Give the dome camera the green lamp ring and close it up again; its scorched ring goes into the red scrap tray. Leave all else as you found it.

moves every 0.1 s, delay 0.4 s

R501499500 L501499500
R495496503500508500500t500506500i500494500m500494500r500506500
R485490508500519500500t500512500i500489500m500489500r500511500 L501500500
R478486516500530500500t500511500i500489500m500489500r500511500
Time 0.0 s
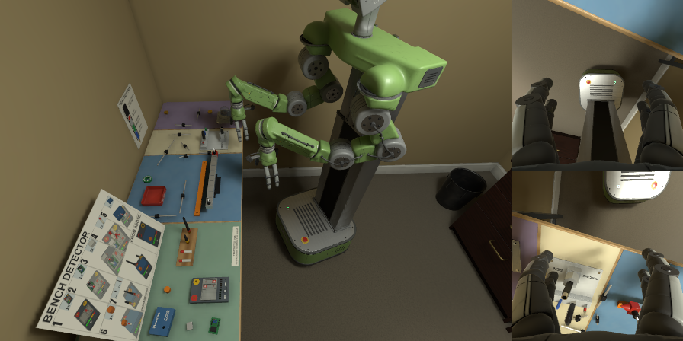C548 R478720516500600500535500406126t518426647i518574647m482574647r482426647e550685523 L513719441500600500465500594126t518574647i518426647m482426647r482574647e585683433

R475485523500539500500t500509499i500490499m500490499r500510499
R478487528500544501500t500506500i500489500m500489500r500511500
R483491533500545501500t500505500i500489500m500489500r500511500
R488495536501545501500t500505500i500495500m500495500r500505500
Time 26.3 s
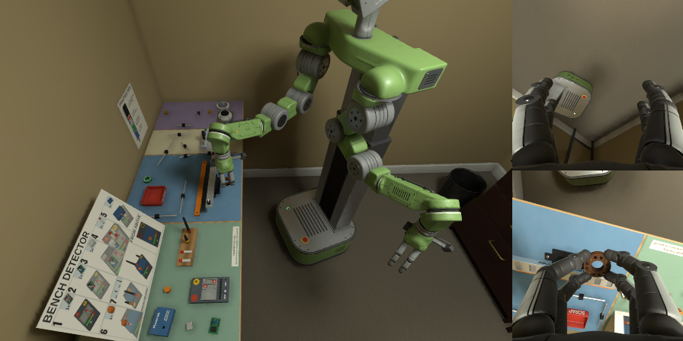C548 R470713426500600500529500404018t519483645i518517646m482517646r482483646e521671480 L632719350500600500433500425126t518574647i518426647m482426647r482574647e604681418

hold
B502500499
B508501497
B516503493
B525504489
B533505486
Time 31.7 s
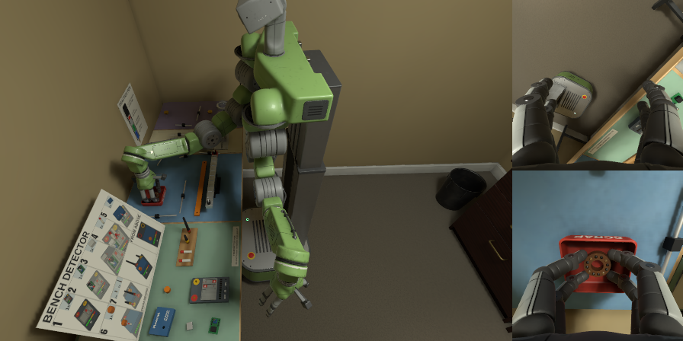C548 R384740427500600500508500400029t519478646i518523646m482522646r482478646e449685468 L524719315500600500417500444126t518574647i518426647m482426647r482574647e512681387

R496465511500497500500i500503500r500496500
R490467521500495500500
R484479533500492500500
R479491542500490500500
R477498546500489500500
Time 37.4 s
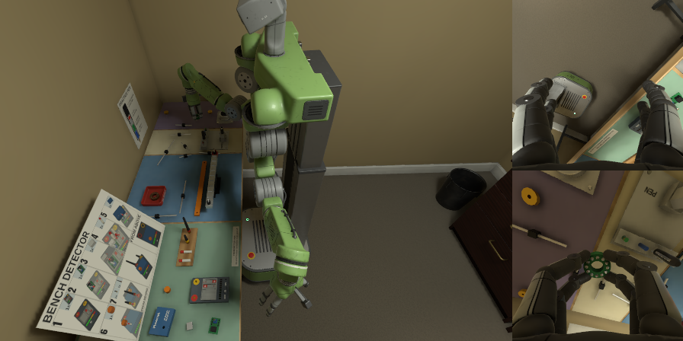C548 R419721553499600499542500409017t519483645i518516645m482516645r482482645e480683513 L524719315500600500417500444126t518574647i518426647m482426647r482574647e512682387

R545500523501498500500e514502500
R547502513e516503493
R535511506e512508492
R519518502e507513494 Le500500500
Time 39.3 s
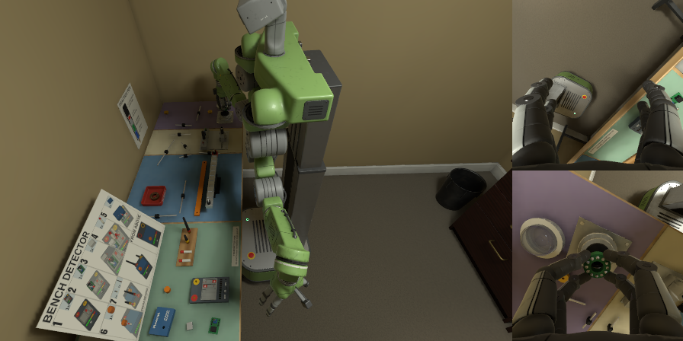C548 R453727578500600500546500411017t519483645i518516645m482516645r482483645e490687515 L524719315500600500417500444126t518574647i518426647m482426647r482574647e512682387

R500505499
R500505500
R500505501
R500505500
R500505500
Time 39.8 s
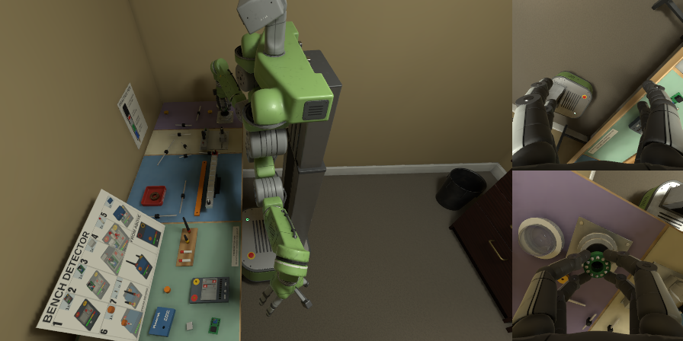C548 R453728578500600500546500411017t519483645i518516645m482516645r482483645e490688515 L524719315500600500417500444126t518574647i518426647m482426647r482574647e512682387

R500505500
R500505500
R500505500
R500505500
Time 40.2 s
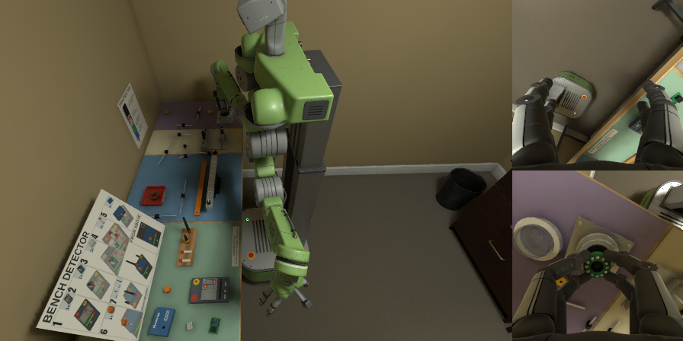C548 R453730578500600500546500411017t519483645i518516645m482516645r482483645e490689514 L524719315500600500417500444126t518574647i518426647m482426647r482574647e512682387

R500504500
hold
hold
R500500500
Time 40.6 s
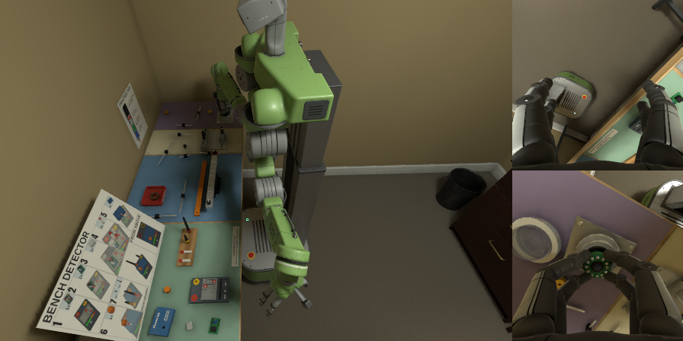C548 R453733578500600500546500411017t519483645i518516645m482516645r482483645e490690514 L524719315500600500417500444126t518574647i518426647m482426647r482574647e512682387

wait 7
R500501500t500506498i500492498m500492498r500509497
R500501500500499500500t500502499i500498499m500498499r500503499
Rt500499500i500501500m500501500r500499500
R501502500t500498500i500501500m500501500r500499500
Rt500498500i500502500m500502500r500498500
Rt500498500i500503500m500503500r500497500
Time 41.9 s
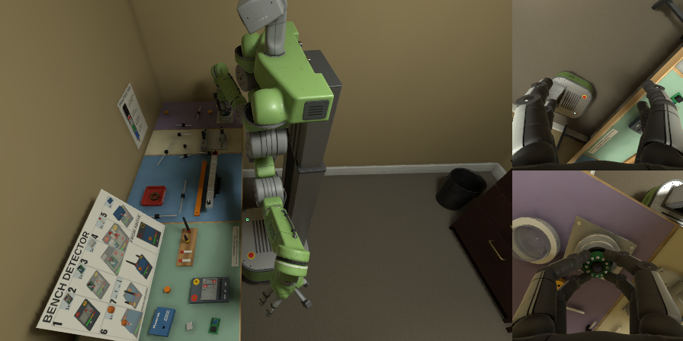C548 R453733578500600500546500411017t519483645i518516645m482517645r482483645e490691514 L524719315500600500417500444126t518574647i518426647m482426647r482574647e512682387

Rt500496500i500504500m500504500r500496500
Ri500504500m500505500r500496500
R500501500t500499500i500504501r500496501
Ri500504501
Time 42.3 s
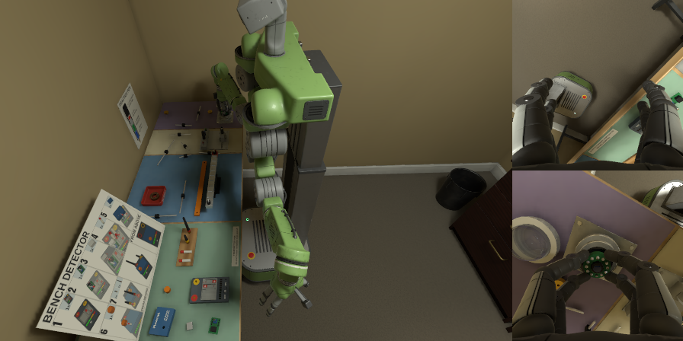C548 R453733578500600500547500412021t519481645i518517645m482518645r482481645e490691514 L524719315500600500417500443126t518574647i518426647m482426647r482574647e512682387

R500499500m500500501r500499500
R500489500i500504502m500499500r500501500
R500478502t500497500i500507501m500503500r500498500
R499474512500498500500t499490501i500511501m500510501r500491501
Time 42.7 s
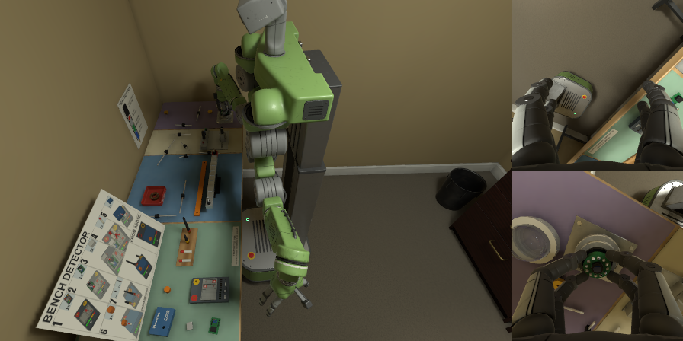C548 R453734578500600500547500412027t519477645i518520644m482522645r482477645e490691514 L524719315500600500417500443126t518574647i518426647m482426647r482574647e512682387

R497476524500497500500t499488501i500511500m500512501r500489501
R494486535500496500500t499491501i500508500r500491501
R493496542500495500500i500504500m500505500
R493500544501495500500t500498500r500497500
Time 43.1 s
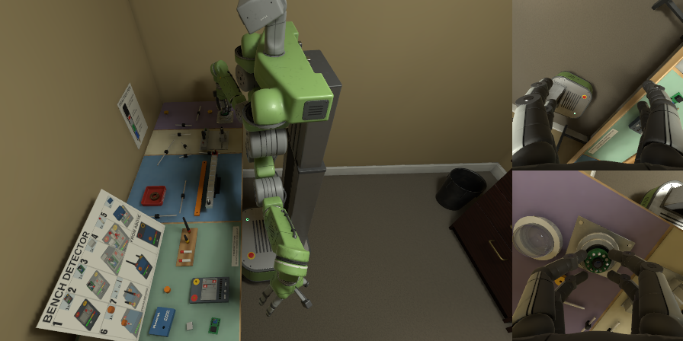C548 R453729578500600500547500412031t519477645i518524646m482523645r482476645e490688515 L524719315500600500417500444126t518574647i518426647m482426647r482574647e512682387

R493500542501495500500
R496504530t500499500
R498507517501498501500
R499506506
